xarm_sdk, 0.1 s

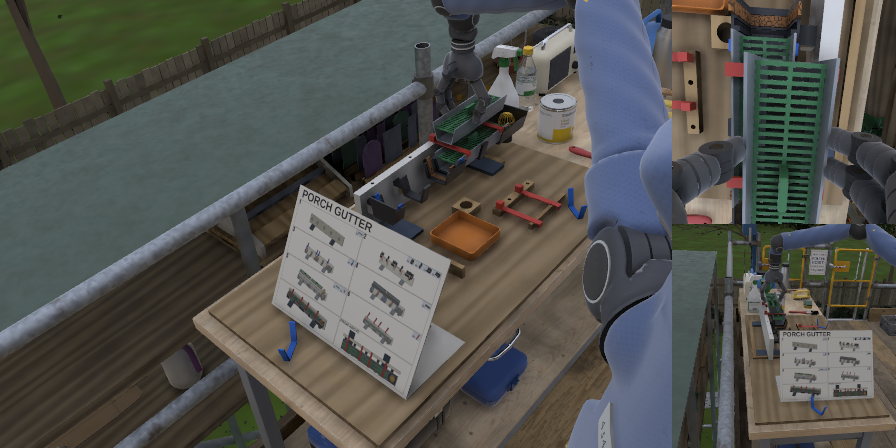R 251 -1144 220, 0 0 -100, 77 -64 0, 67, tips 0 -44 176, 15 45 177, -15 45 178. Base. Camera 348 389 1050, 15 -78 -61, -99 -9 -13
arm.set_servo_cartesian([250.9, -1144.3, 219.7, 180.0, -0.2, 50.1])
arm.set_gripper_position(374)
arm.move_thumb(0.0, -44.1, 175.8)
arm.move_index(15.2, 45.5, 177.4)
arm.move_middle(-15.2, 45.4, 177.6)
base.move(0.0, 0.0, 0.0)

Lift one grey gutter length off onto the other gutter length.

arm.set_servo_cartesian([250.6, -1144.3, 212.4, 180.0, 0.4, 50.1])
arm.set_gripper_position(292)
arm.move_thumb(0.0, -2.0, 161.2)
arm.move_index(15.2, 9.6, 168.5)
arm.move_middle(-15.2, 9.5, 168.7)
base.move(0.0, 0.1, 0.0)
